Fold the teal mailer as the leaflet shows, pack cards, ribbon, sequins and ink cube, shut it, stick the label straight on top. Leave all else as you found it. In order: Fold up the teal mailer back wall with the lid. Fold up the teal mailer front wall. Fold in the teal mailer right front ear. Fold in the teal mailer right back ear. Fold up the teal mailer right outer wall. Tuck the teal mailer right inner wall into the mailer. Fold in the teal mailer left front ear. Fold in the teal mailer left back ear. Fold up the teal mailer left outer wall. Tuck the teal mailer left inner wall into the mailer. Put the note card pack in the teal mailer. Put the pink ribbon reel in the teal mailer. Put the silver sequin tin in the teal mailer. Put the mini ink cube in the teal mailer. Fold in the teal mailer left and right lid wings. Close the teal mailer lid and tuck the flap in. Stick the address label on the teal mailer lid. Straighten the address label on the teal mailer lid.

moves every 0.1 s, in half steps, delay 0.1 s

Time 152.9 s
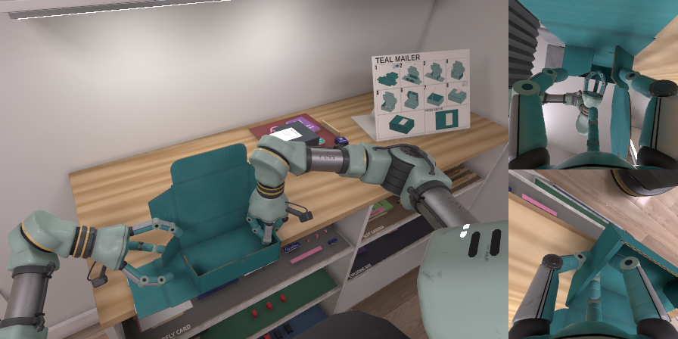C539 R511657379500600500413500450001t500490643i505506642m494506642e582605379 L459645357586545523451563560085t500551647i543475646m457475646e423637277

L536488507473460485500t500498500
L537490509475460484500e534554488
L540490514477460483500
L542492518480460486500
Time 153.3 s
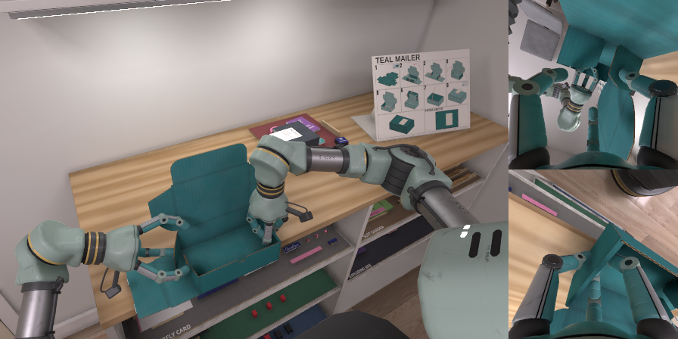C539 R511657379500600500413500450001t500490643i505506642m494506642e582605379 L463644358584543533446574541085t500551647i543475646m457475646e427645274

L550494524492462493500
L557498532503464505500
L560502542512468516500
L555504549515472523500
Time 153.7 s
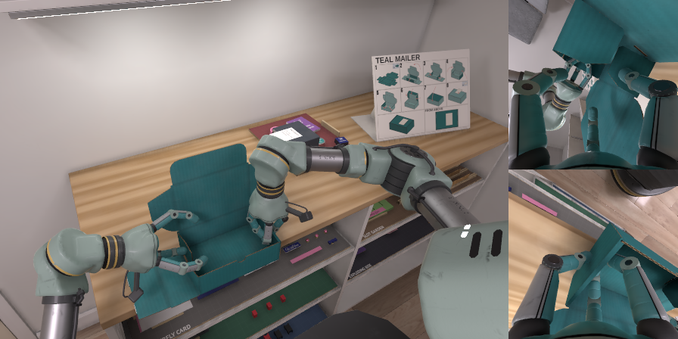C539 R511657379500600500413500450001t500490643i505506642m494506642e582605379 L471643362577541549444580521085t500550647i543475646m457475646e434653273

L544504553516476525500
L533506550514480524500
L521504537
L509502516
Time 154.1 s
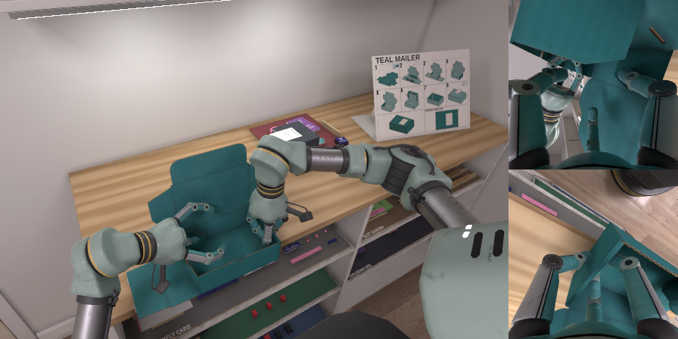C539 R511657379500600500413500450001t500490643i505506642m494506642e582605379 L478644370563546562431570518084t500550647i543475646m457475646e439657276

L495496487497504495500
L480492461490514483500
L457488444480520465500t500501500
L437486437471520452500
